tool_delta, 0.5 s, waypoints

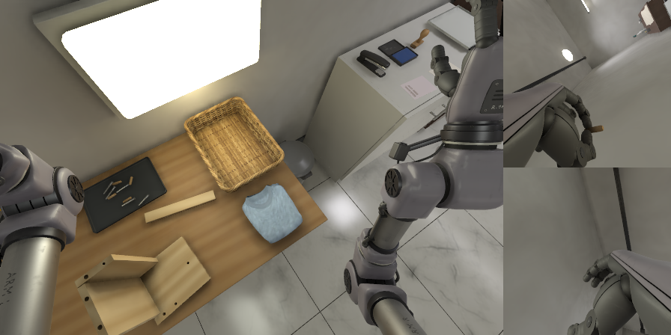R 286 198 306, 6 1 100, -14 -99 2, 68, tips 14 5 124, 24 88 126, 5 88 125, -14 88 121, -37 89 109. L -265 11 303, -11 -12 99, -93 37 -5, 0, tips 15 -37 108, 21 -53 110, 5 -44 65, -12 -41 58, -27 -39 53. Base. Head 0 66. Camera 1528, 0 91 41, 100 0 0

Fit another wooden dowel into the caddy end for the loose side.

R500500500500500500501t500500500i500499500m500500500r500500500l500500501 L626532539466541462500t501497499i500504498m500500501r500500500l500500500 B500500500
